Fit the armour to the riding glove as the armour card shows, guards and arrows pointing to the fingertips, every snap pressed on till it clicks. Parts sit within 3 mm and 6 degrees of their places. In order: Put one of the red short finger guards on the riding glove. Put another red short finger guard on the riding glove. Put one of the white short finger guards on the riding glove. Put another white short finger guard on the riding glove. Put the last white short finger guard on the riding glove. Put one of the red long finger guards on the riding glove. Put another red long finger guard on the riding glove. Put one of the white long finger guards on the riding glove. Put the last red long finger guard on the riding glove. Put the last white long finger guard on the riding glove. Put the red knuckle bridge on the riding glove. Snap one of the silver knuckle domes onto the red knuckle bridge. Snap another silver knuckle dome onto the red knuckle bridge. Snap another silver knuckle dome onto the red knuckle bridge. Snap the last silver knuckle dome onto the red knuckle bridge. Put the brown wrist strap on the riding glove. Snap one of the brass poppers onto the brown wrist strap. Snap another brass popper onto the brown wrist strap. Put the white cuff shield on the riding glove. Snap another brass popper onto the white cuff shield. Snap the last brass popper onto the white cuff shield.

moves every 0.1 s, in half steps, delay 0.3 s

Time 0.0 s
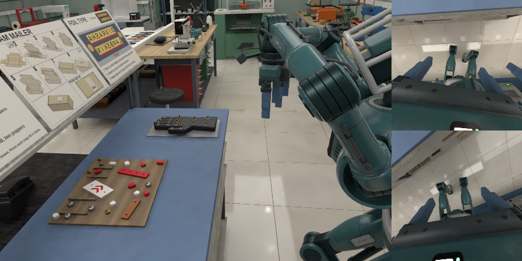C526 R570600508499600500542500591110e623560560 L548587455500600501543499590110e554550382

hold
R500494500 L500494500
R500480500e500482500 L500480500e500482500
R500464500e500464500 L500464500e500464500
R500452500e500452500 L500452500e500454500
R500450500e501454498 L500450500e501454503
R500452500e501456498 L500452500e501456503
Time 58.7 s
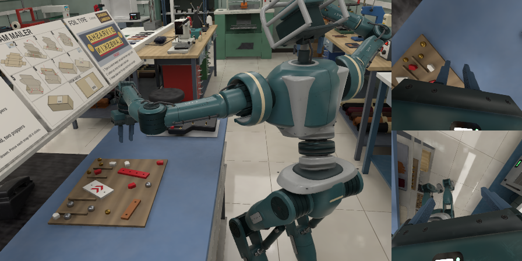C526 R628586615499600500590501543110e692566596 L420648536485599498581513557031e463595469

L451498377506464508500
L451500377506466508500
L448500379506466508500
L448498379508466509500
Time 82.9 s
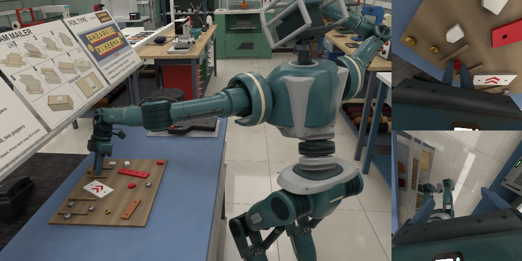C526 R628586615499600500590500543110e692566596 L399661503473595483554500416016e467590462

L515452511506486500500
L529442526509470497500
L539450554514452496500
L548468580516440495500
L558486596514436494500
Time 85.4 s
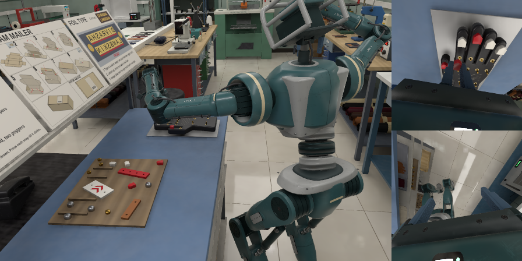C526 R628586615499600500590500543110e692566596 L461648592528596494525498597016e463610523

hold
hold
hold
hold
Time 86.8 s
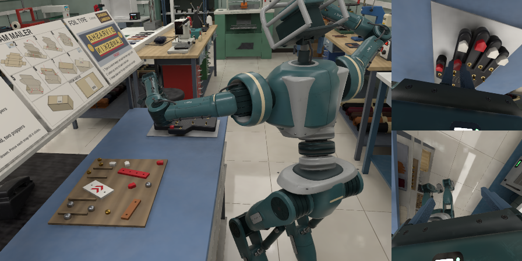C526 R628586615499600500590500543110e692566596 L462653593531595495514500599016e463612523

hold
L500510500
L500520500
L500526500
L500528500
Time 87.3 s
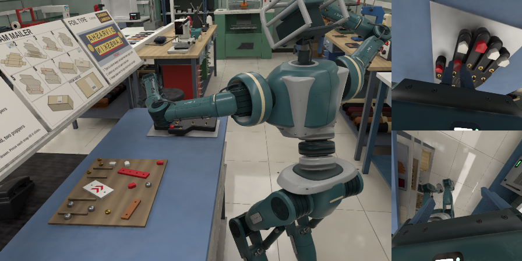C526 R628586615499600500590500543110e692566596 L462654593531595496514500599016e463613523

L499528497
L499526497
L499514497
L498500499
L498498499
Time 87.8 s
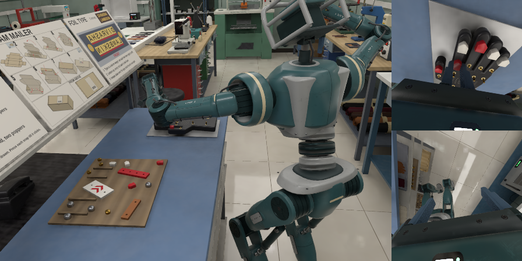C526 R629586615499600501590501543110e692566596 L462654593531595497514499599016e463613523

hold
hold
hold
L498496499500500500510
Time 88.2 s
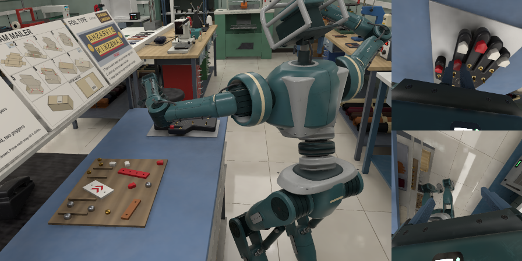C526 R628586615499600500590500543110e692566596 L462654593531595496514500599016e463613523

L498496499500500500504
L500496500
L502488501
L502474494499500502508
L498470466499500504500
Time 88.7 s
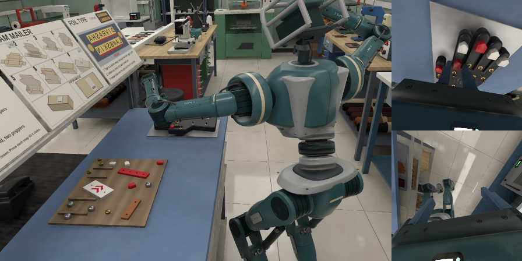C526 R628586615499600501590500544110e692566596 L462654593531595496514499599026e463613523

L497474432500498506500e477484428
L495484404499496508500
L493492389501494511500
L493500382501494511500
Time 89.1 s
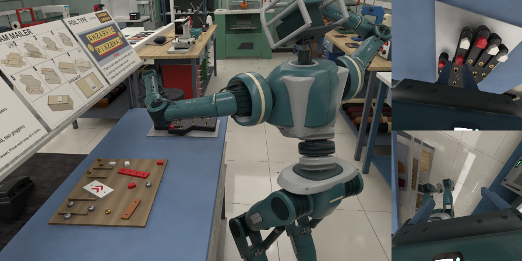C526 R628586615499600500590500543110e692566596 L462649590530595496514500599028e462612520

L493500382499494510500
L493500382499494510500
L493500382500496513500
L495500383500496513500
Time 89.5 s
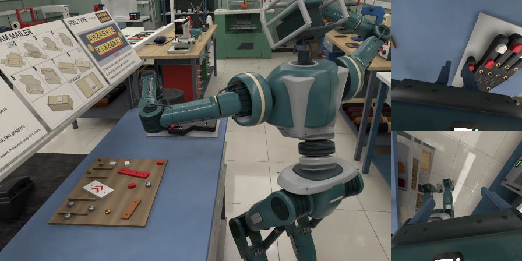C526 R628586615499600500590501543110e692566596 L461647571524597497511500599028e458608496

L493500382501494511500
L493500384501494511500
L494502387501494511500e569428402
L495514402501494511500e566444424
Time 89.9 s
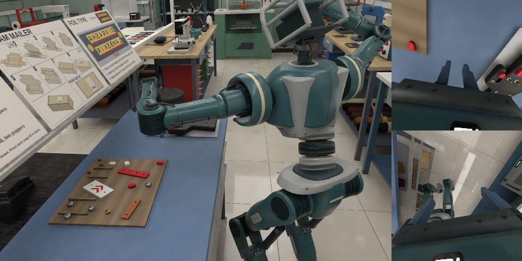C526 R628586615499600500590501543110e692566596 L459648544513599498507501600028e462596470

L494526420501494511500
L497534451499496508500
L498532479500498506500
L497524495
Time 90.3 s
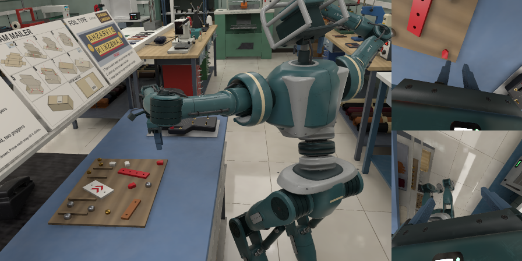C526 R628586615499600500590500543110e692566596 L458649521505600500502500600028e476581450

L499512497
L500504500
L500502500
hold
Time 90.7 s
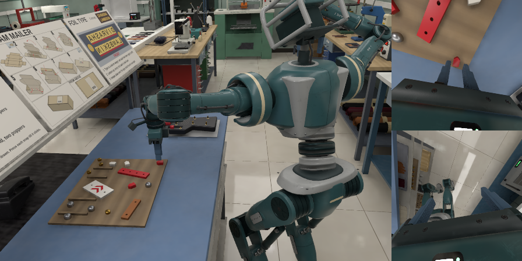C526 R628586615499600500590500543110e692566596 L457655514500600500500500600028e480577446

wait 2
L502506501499500502500
L504512501
L504518501
L500520500
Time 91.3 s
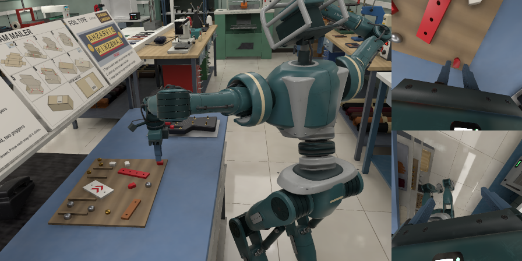C526 R628586615499600500590500543110e692566596 L457656514501600500500500600028e480577446

L500520500
L500516500
L500510500
hold
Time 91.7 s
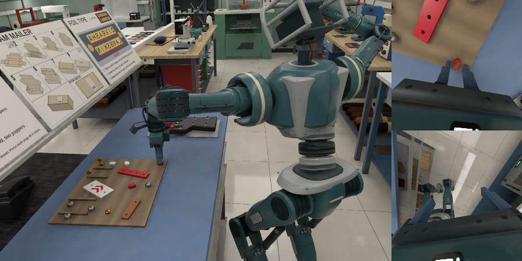C526 R628586615499600500590500543110e692566596 L458659514500600500500500600028e479577447

hold
L500500500500500500480
hold
hold
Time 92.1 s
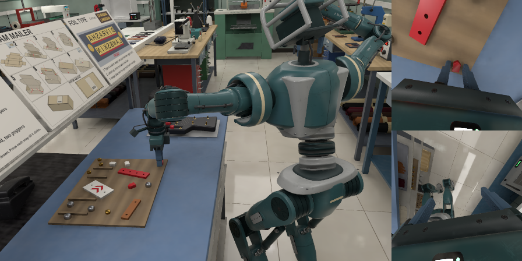C526 R628586615499600500590500543110e692566596 L458661514500600500500500600028e479578448

hold
hold
hold
L500486500
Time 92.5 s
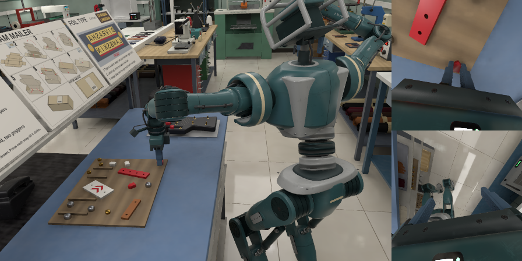C526 R628586615499600500590500543110e692566596 L458661514500600500500500600016e479578448

L501470503
L501450515
L502440534500502500500
L504448566
L504466594500504500500
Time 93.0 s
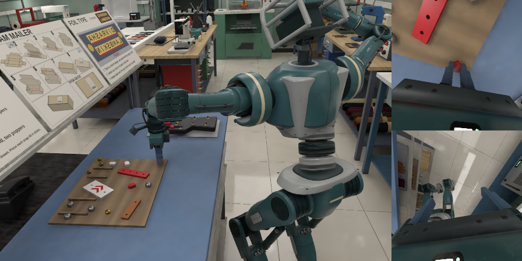C526 R628586615499600500590500543110e692566596 L458658514500600500500500600016e480577447

L505486609
L507496611500504500500
L507500611500504500500
L506502613
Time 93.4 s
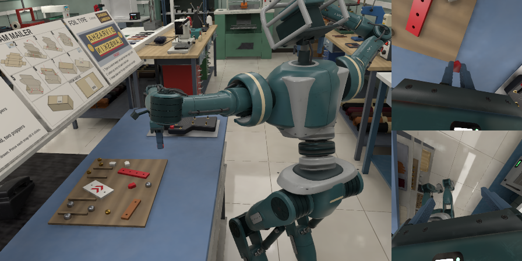C526 R628586615499600501590500543110e692566596 L459648527500600500502500600016e473583454

L507502611502504501500e470566614
L507502611e481552618
L507500611501504503500e491542615
L509502610499504502500e500534618
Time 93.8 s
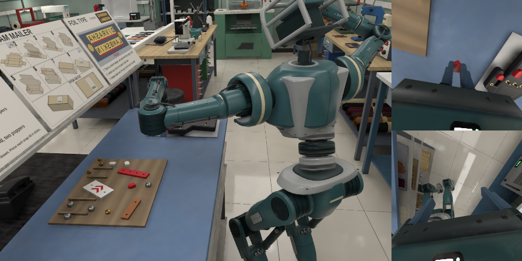C526 R628586615499600501590500543110e692566596 L460648550500600499504501600016e461600475

L509500612500504500500
L507500611502504501500
L507500609502504501500
L507502609502504501500
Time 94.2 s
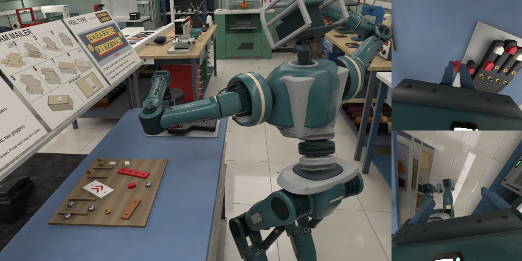C526 R628586615499600501590500543110e692566596 L461648573500600500507500600016e458609500

L506502600502504501500
L504502587501504503500
L503502570501504503500
L502504553502504501500
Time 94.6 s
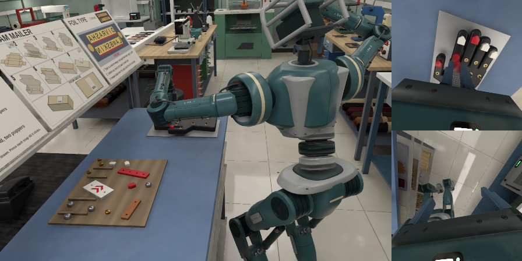C526 R628586615499600501590500543110e692566596 L463648597501600499509501600016e463612524

L500506534502504501500
L498508518
L499508510
L499508504
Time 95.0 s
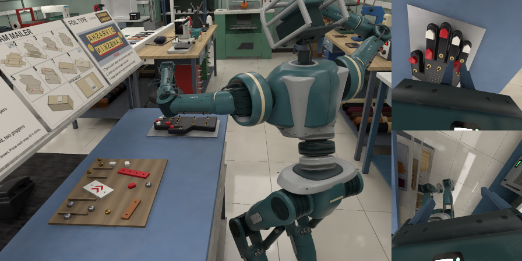C526 R628586615499600501590500543110e692566596 L464648612500600499512501599016e470610539

L500506500
hold
hold
hold
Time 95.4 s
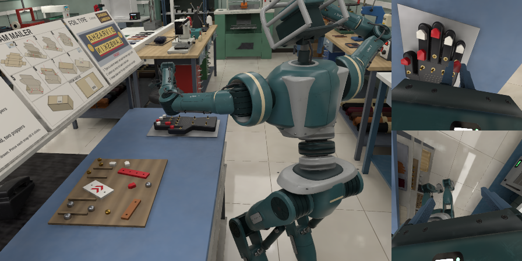C526 R628586615499600501590500543110e692566596 L464649615500600500513500599016e472610541

hold
L501506498500502500500
L501510498
L501514498
L500514500
L500514500
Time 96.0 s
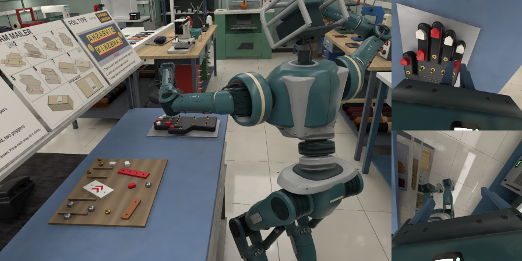C526 R628586615499600500590500543110e692566596 L464650614500600500514500599016e471610541

L500514500
L500510500
hold
L500502500
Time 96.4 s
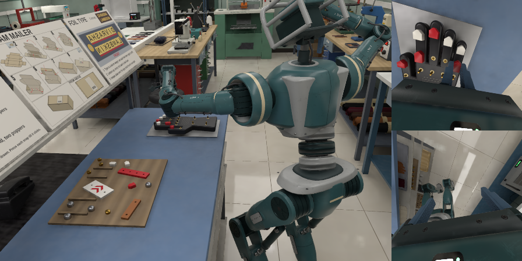C526 R628586615499600500590500543110e692566596 L464653614500600500514500599016e471612540

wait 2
L500512500
L500522500
L500528500
L500532500
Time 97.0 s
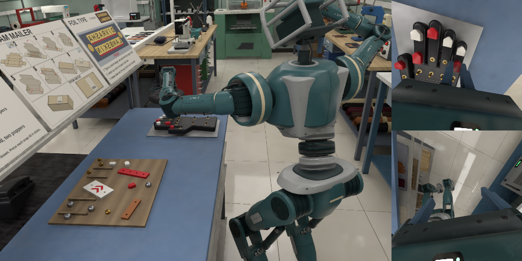C526 R628586615499600500590500543110e692566596 L464654614499600500514500599016e472612540

hold
L500528500
L500514500
L500500500e497492501
L500496500
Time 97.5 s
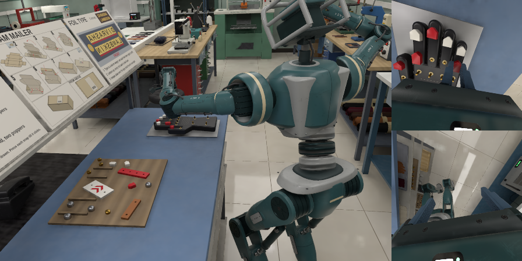C526 R629586615499600501590501543110e692566596 L464655614499600501514499599016e472613540

hold
L500496500500500500500
hold
L500496500500500500510
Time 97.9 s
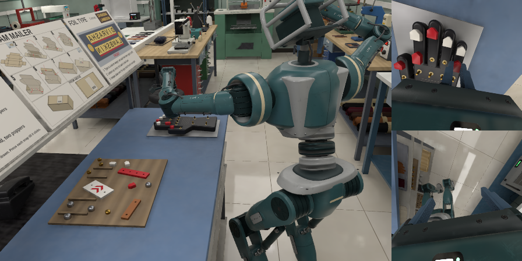C526 R628586615499600500590500543110e692567596 L464655614500600500514500599016e471612540

L500496500500500500504
L500496500
L500488500
L499476496498502499500
L490470472500518500500
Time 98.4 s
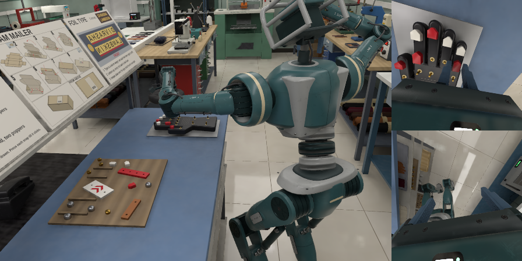C526 R628586615499600501590500544110e692566596 L464654614500600501514499599024e471612540

L478474443500538500517
L465484418500558500500
L460494401498572499500
L457500390499578497500
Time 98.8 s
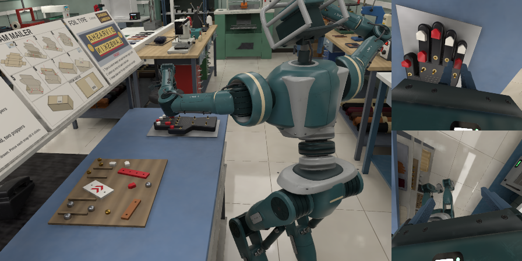C526 R628586615499600500590501543110e692566596 L464650612500600500519500598020e470610539

L455500385499578497500
L453500382499578497500
L452500380498578499500
L452500380498578499500
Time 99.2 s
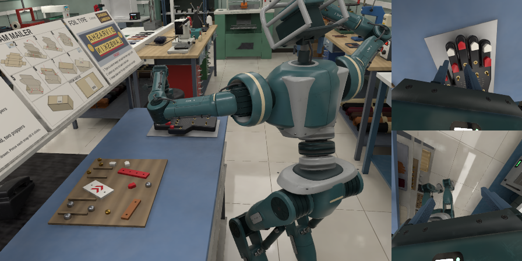C526 R628586615499600500590501543110e692566596 L456648593500600500562500578037e461610519

L452500380499578497500
L454500380499578497500
L454500380498578499500
L454498380498578499500
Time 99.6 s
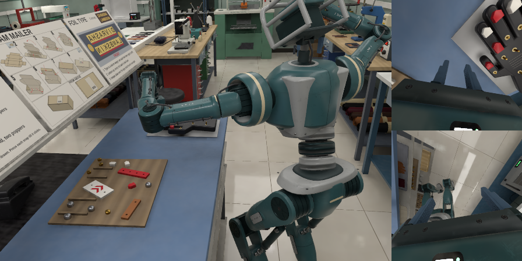C526 R628586615499600500590501543110e692566596 L446648568499600500594500533037e458606494

L454498380499580497500
L456500387499580497500
L459504397501580498500e533464437
L466514416500578500500
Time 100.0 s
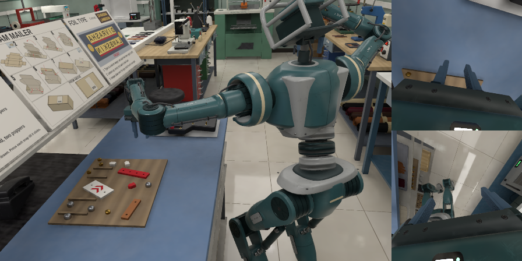C526 R628586615499600500590501543110e692566596 L436648543500600500597500477037e462597472

L473524433500576500500
L484532459498562499500
L493532481498546499500
L499522497500528500500
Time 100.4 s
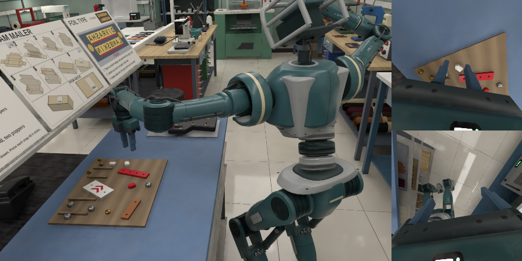C526 R628586615499600500590500543110e692566596 L427649521500600501570500428037e469589458

L500512500500512500500
hold
hold
L500500500500500500500
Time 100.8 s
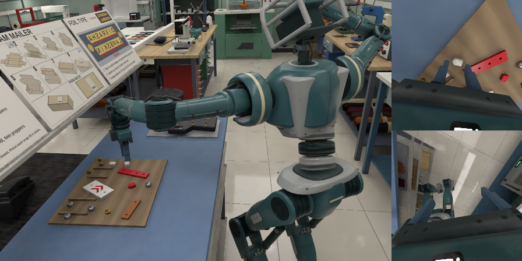C526 R628586615499600500590500543110e692566596 L425655516500600500541500409037e470587456

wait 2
L501506498500502500500
L499512496500504500500
L499520496
L499522497
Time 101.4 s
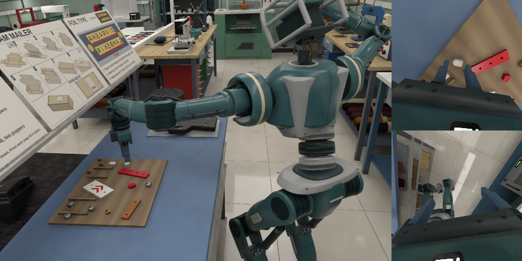C526 R628586615499600500590500543110e692566596 L425655516500600500539500408037e470587457

L500522500
L500516500
L500510500
hold
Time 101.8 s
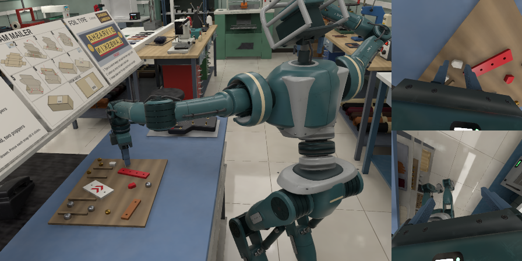C526 R628586615499600500590500543110e692566596 L425658515500600500538500407037e470588457

hold
L500500500500500500478
hold
hold
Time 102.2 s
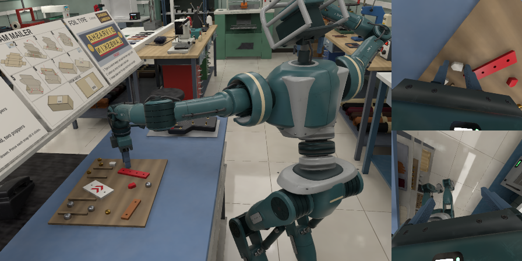C526 R628586615499600500590500543110e692566596 L425661515500600500538500407037e470588457

hold
hold
hold
L500486500
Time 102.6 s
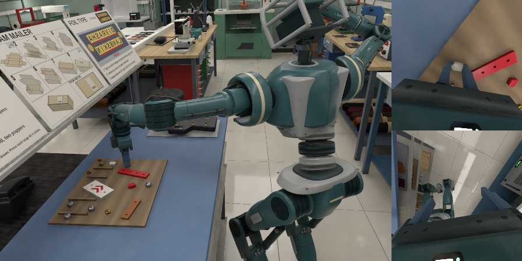C526 R628586615499600500590500543110e692566596 L425661515500600500538500407025e470588457

L501470503
L506450514500494500500
L514440534500486500500
L524448562500478500500
L534468584500474500500
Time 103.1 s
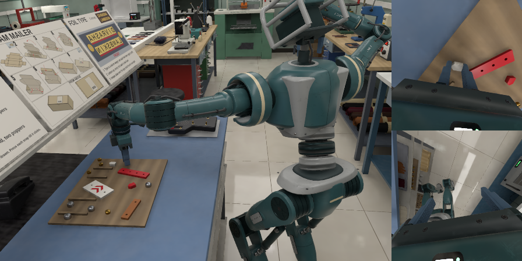C526 R628586615499600500590500543110e692566596 L425660515500600500538500407025e470587457

L540486599500474500500
L541494603500472500500
L541500603500472500500
L541502601499472502500
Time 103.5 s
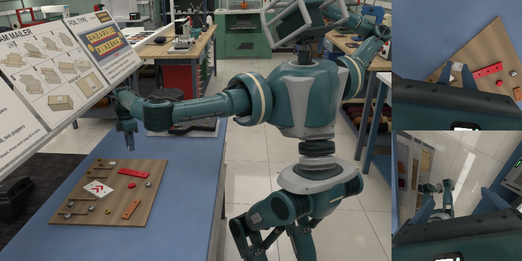C526 R628586615499600501590500543110e692566596 L430648527500600500550500414025e467590461

L541502601499472502500
L543500604502472501500
L543500604502472501500e489528595
L541500601502472501500e495522595
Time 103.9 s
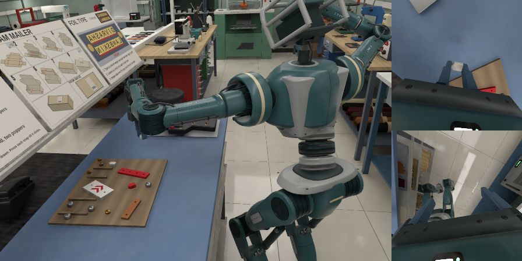C526 R628586615499600501590500543110e692566596 L439648548500600499567499425025e460599476

L541500601500472500500e501520601
L541502603500472500500e508518599
L541500603501472503500
L542500599501472503500
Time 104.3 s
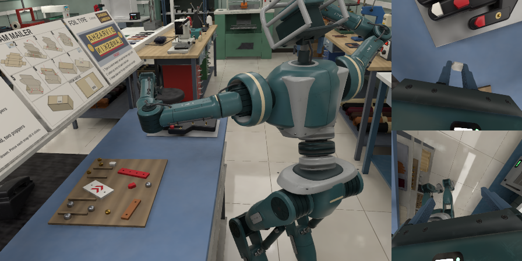C526 R628586615499600501590500544110e692566596 L448648569500600500580500440025e458606496

L539500590502472501500
L533502582502472501500
L526504565502472501500
L520504548500474500500
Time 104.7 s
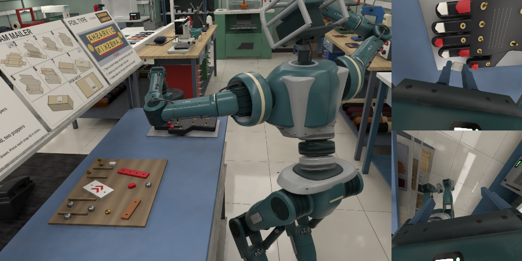C526 R628586615499600501590500543110e692566596 L456648591500600500591500458025e461609517

L513506531500478500500
L507508517500484500500
L502510507502492501500
L501508503
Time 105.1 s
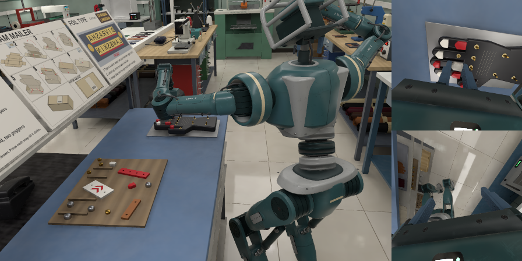C526 R628586615499600501590500543110e692566596 L462648605500600500597500477025e466610531

L500504500500498500500
L500502500
L500502500
hold
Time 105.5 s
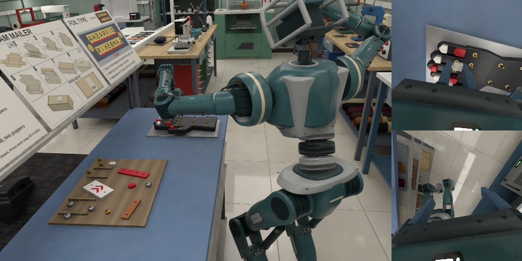C526 R628586615499600501590500544110e692566596 L463650607500600500599500485025e467610533

hold
hold
L501504498
L499510497
L499514497
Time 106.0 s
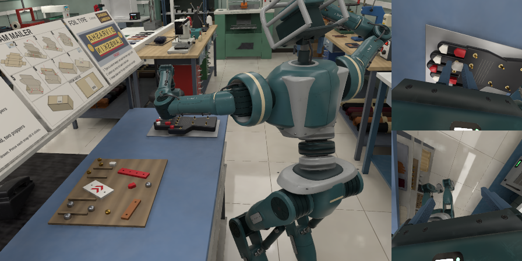C526 R628586615499600500590500543110e692566596 L463650607500600500599500485025e467611534

L500514500
L500512500
L500512500
L500510500
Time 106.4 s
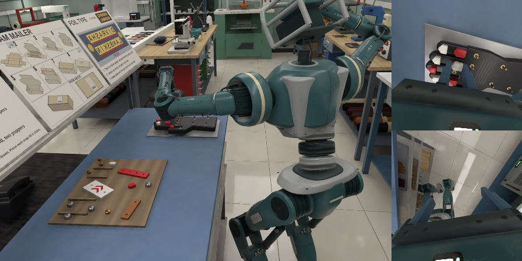C526 R628586615499600500590500543110e692566596 L463652607500600500599500485025e467611533

hold
hold
hold
L500502500
